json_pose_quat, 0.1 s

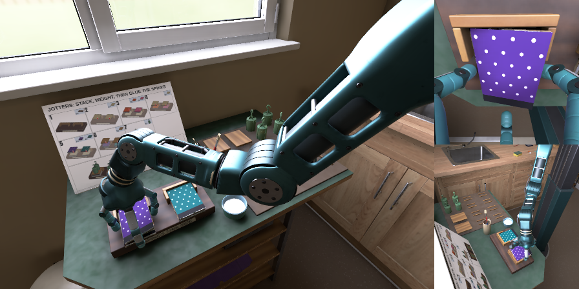R 253 438 59, -14 -5 -99, -17 -98 8, 96, tips 0 -56 152, 49 28 153, -49 28 152. Base. Camera -103 266 551, 80 -10 -59, -14 -99 -2
{"arm": {"position": [0.253, 0.438, 0.059], "rotation": [0.033, 0.993, -0.088, -0.069], "gripper": 0.096, "thumb": [0.000, -0.056, 0.152], "index": [0.049, 0.028, 0.153], "middle": [-0.049, 0.028, 0.152]}, "base": [0.000, 0.000, 0.000]}

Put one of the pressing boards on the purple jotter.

{"arm": {"position": [0.249, 0.436, 0.059], "rotation": [0.033, 0.993, -0.084, -0.073], "gripper": 0.110, "thumb": [0.000, -0.063, 0.152], "index": [0.055, 0.032, 0.152], "middle": [-0.055, 0.032, 0.152]}}
